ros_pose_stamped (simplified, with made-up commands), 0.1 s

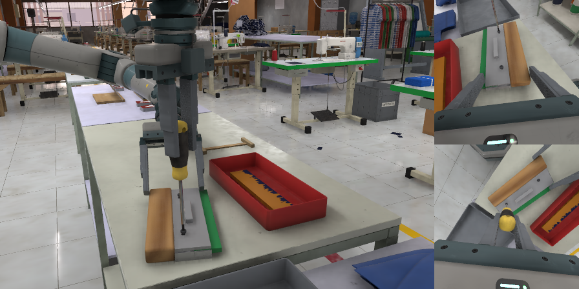R 522 -382 191, 0 0 -100, 84 54 0, 31. L 544 -199 37, -15 -75 -64, -98 20 0, 111. Base. Camera 384 -969 389, 31 90 -31, 94 -33 -2
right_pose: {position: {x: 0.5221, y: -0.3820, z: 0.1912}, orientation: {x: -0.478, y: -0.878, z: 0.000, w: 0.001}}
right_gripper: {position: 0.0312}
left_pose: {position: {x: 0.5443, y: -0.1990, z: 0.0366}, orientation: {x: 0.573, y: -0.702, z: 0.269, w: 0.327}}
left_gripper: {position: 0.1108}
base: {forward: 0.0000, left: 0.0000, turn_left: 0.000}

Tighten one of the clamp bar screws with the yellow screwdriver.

right_pose: {position: {x: 0.5201, y: -0.3840, z: 0.1879}, orientation: {x: -0.695, y: -0.719, z: -0.001, w: -0.003}}
right_gripper: {position: 0.0000}
left_pose: {position: {x: 0.5449, y: -0.1987, z: 0.0365}, orientation: {x: 0.576, y: -0.700, z: 0.269, w: 0.326}}
left_gripper: {position: 0.1068}
